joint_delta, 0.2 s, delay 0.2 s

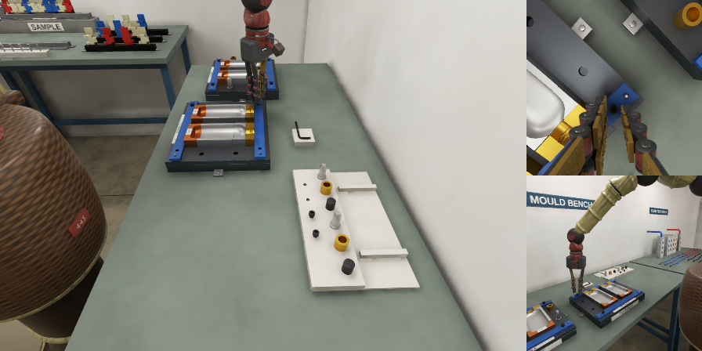R joints -43 38 29 66 6 44 -104, 536 497 81, -1 9 -100, 61 79 6, 17. Torso joints 319. Camera 629 -334 481, -7 74 -67, 100 9 -1

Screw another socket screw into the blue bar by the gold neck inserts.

R500501506493502503102500
